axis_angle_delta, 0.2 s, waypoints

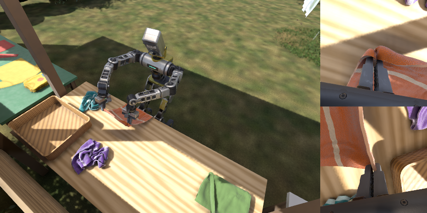R 645 -99 967, 26 0 -97, 97 0 26, 3. L 630 144 955, 26 0 -97, 8 -100 3, 5. Base. Camera 1120 651 1936, -58 -31 -75, -53 85 6

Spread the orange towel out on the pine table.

right position: 0.0 0.0 0.0; rotation: -0.05 0.98 -0.19 0.1; gripper: 0.4
left position: 0.1 0.0 0.0; rotation: 0.90 -0.25 -0.37 0.1; gripper: 0.5
base: 0.0 0.0 0.0
